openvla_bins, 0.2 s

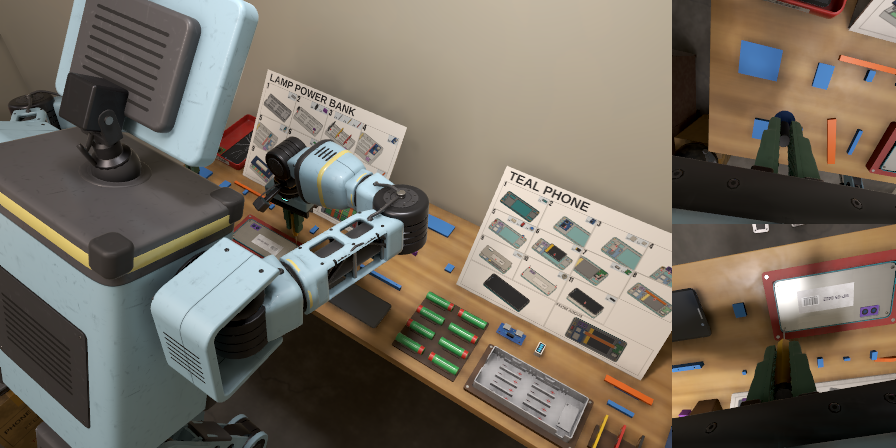R -97 2 1308, 1 67 75, -85 -39 36, 13. L -376 -148 1462, 1 67 74, 81 43 -40, 10. Base. Camera 1075, -1 -67 -75

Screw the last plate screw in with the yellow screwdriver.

129 128 128 128 71 66 0 128 128 128 128 128 128 2 128 128 128
